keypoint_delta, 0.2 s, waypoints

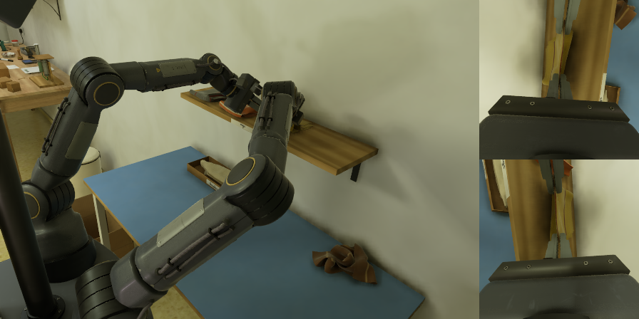R 169 382 950, 28 58 77, 47 -78 41, 4. L 101 383 1026, 80 57 17, -47 78 -42, 3. Base. Camera 784, 3 48 88, 100 -6 0

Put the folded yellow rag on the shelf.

R492506492493510495498504500 L492506493497503499493511495 B500500500
